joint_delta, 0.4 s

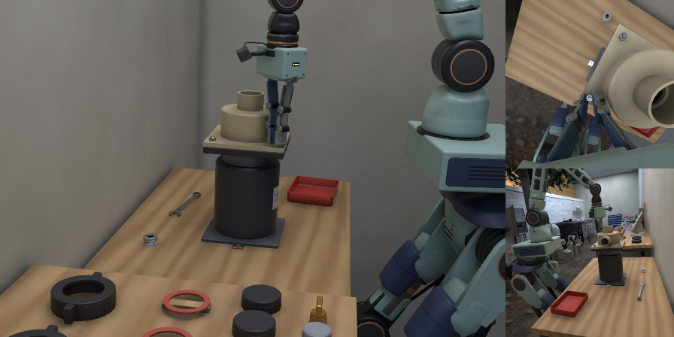R joints 4 11 8 124 -2 44 -28, 404 20 248, 0 0 -100, 54 -84 0, 12. Torso joints 353. Camera 507 1360 571, -4 -96 -28, -100 3 4

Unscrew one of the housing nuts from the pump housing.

R561501569502477497023488
